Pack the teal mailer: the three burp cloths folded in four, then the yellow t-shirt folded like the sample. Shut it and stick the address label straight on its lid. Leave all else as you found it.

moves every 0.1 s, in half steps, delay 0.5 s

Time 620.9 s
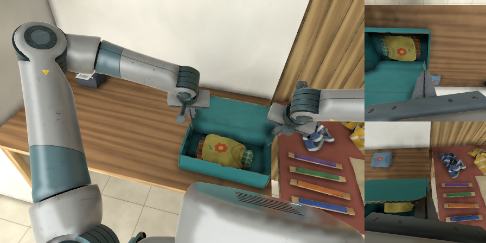C545 R586657394513586550591509460003e641565316 L512657415513586550401509512002e424570369

hold
hold
L505502495
R495506495500496500500 L504504493500504500500
R494510493500494500500 L504508491502504500500
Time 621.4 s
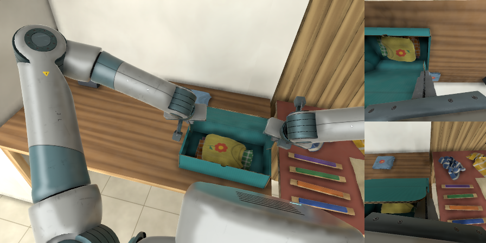C545 R586661391515580558592510462002e642567317 L511661412516580557401510513002e423572370

R494512491502494500500 L503510489504504499500
R494512491502494500500 L503512489504504499500
R494512491504494499500 L503512489504506499500
R494512491503496497500 L503512489504506499500
R494514491505496497500 L503512489504504499500
R494512491506496499500 L503512489506504499500
R494512491506496499500 L504512491506504499500
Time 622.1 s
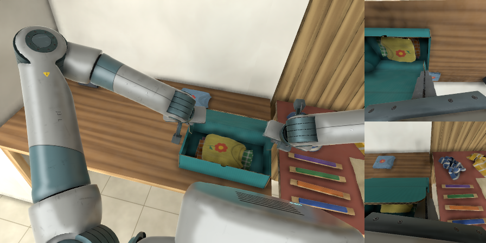C545 R585662390515579559592510463003e643569317 L511662411516579559401510514002e422573370

R494512493504496499500 L504512491506504501500
R494512491504496499500 L502512491506504501500
R494512491506496499500 L502512489506504499500
R494512491506496499500e507526511 L503512489506504499500
R494512493506496499500e507530513 L504512491506504499500e506510507
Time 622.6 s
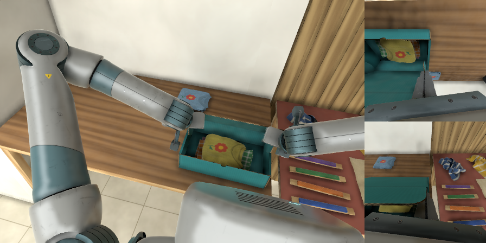C545 R585664389516576563593510464003e643571319 L510664409518576563402510515002e422576372

R494512493504496499500e507530511 L502512491
R494512493506496499500e507528511 L502512491506504501500
R494512493506496499500e505528511 L502512491506504499500
R494514493506496499500e505528511 L504512491506504499500
R494512493506496499500e503526512 L502512491506504499500
